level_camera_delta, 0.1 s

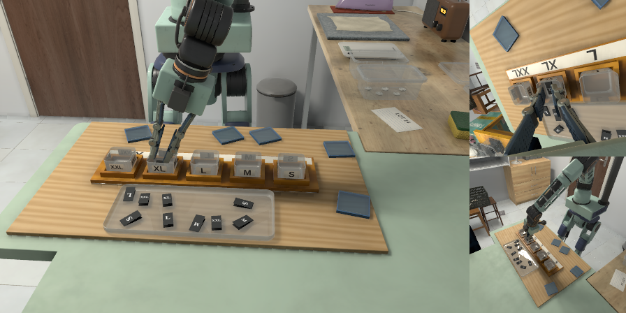R -148 425 649, -38 93 3, 92 38 -7, 18. Base. Camera 492, 0 56 83, 100 0 0

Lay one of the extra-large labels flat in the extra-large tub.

R509478498499502499501 B500500500
